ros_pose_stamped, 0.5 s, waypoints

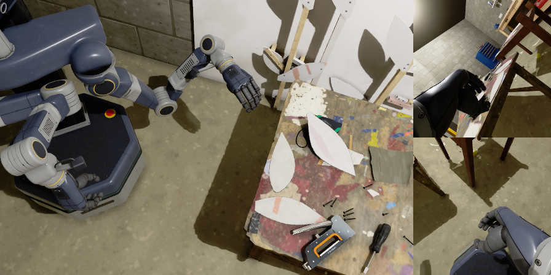R 402 100 114, -39 47 -80, 81 -25 -54, 29, tips 15 25 125, 21 68 125, 4 69 125, -12 69 122, -28 73 109. L 305 620 84, 61 27 -75, -79 11 -60, 28, tips 15 -25 125, 21 -67 126, 4 -68 125, -12 -69 122, -28 -71 109. Camera 820 247 928, -47 21 -86, 41 91 0
right_pose: {position: {x: 0.4019, y: 0.0999, z: 0.1142}, orientation: {x: -0.789, y: -0.525, z: 0.034, w: 0.318}}
right_gripper: {position: 0.0286}
right_thumb: {thumb_x: 0.0150, thumb_y: 0.0248, thumb_z: 0.1245}
right_index: {index_x: 0.0210, index_y: 0.0676, index_z: 0.1254}
right_middle: {middle_x: 0.0041, middle_y: 0.0693, middle_z: 0.1254}
right_ring: {ring_x: -0.0125, ring_y: 0.0692, ring_z: 0.1218}
right_little: {little_x: -0.0275, little_y: 0.0730, little_z: 0.1094}
left_pose: {position: {x: 0.3053, y: 0.6205, z: 0.0842}, orientation: {x: -0.656, y: 0.666, z: -0.127, w: 0.330}}
left_gripper: {position: 0.0280}
left_thumb: {thumb_x: 0.0151, thumb_y: -0.0248, thumb_z: 0.1245}
left_index: {index_x: 0.0209, index_y: -0.0673, index_z: 0.1257}
left_middle: {middle_x: 0.0041, middle_y: -0.0683, middle_z: 0.1254}
left_ring: {ring_x: -0.0124, ring_y: -0.0694, ring_z: 0.1217}
left_little: {little_x: -0.0275, little_y: -0.0706, little_z: 0.1094}

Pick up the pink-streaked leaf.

right_pose: {position: {x: 0.4220, y: 0.1278, z: 0.1190}, orientation: {x: -0.790, y: -0.409, z: 0.049, w: 0.455}}
right_gripper: {position: 0.0135}
right_thumb: {thumb_x: 0.0161, thumb_y: 0.0371, thumb_z: 0.1213}
right_index: {index_x: 0.0210, index_y: 0.0600, index_z: 0.1236}
right_middle: {middle_x: 0.0041, middle_y: 0.0635, middle_z: 0.1241}
right_ring: {ring_x: -0.0125, ring_y: 0.0668, ring_z: 0.1218}
right_little: {little_x: -0.0275, little_y: 0.0692, little_z: 0.1094}
left_pose: {position: {x: 0.3092, y: 0.6973, z: 0.0589}, orientation: {x: -0.663, y: 0.561, z: -0.153, w: 0.472}}
left_gripper: {position: 0.0171}
left_thumb: {thumb_x: 0.0158, thumb_y: -0.0335, thumb_z: 0.1229}
left_index: {index_x: 0.0209, index_y: -0.0618, index_z: 0.1242}
left_middle: {middle_x: 0.0041, middle_y: -0.0641, middle_z: 0.1249}
left_ring: {ring_x: -0.0124, ring_y: -0.0664, ring_z: 0.1217}
left_little: {little_x: -0.0276, little_y: -0.0683, little_z: 0.1095}
